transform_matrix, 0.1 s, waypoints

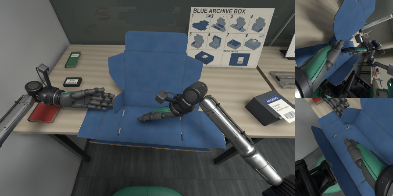R 330 -25 813, -62 21 -75, 73 52 -45, 29, tips 55 104 74, 27 143 97, 5 153 102, -20 145 97, -40 123 85. L 400 183 884, -65 -76 -1, -69 59 43, 30, tips 55 -104 74, 27 -143 97, 3 -154 101, -17 -143 100, -40 -123 85. Base. Head 0 45. Camera 129 1 1292, 62 0 -79, 0 -100 0
right matrix: -0.292 0.727 -0.622 0.330 0.829 0.517 0.215 -0.025 0.478 -0.452 -0.753 0.813; gripper: 0.029; thumb: 0.055 0.104 0.074; index: 0.027 0.143 0.097; middle: 0.005 0.153 0.102; ring: -0.020 0.145 0.097; little: -0.040 0.123 0.085
left matrix: 0.317 -0.687 -0.654 0.400 -0.288 0.587 -0.756 0.183 0.903 0.429 -0.012 0.884; gripper: 0.030; thumb: 0.055 -0.104 0.074; index: 0.027 -0.143 0.097; middle: 0.003 -0.154 0.101; ring: -0.017 -0.143 0.100; little: -0.040 -0.123 0.085
base: 0.000 0.000 0.000
head: 0.000 0.784

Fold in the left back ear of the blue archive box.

right matrix: -0.246 0.688 -0.683 0.327 0.843 0.500 0.200 -0.028 0.479 -0.526 -0.702 0.803; thumb: 0.056 0.103 0.075; middle: 0.005 0.154 0.101; ring: -0.033 0.135 0.105
left matrix: 0.166 -0.608 -0.776 0.421 -0.370 0.691 -0.621 0.117 0.914 0.390 -0.110 0.864; thumb: 0.057 -0.104 0.074; middle: 0.004 -0.154 0.101; ring: -0.017 -0.145 0.097
base: 0.000 -0.001 0.000
head: 0.003 0.783
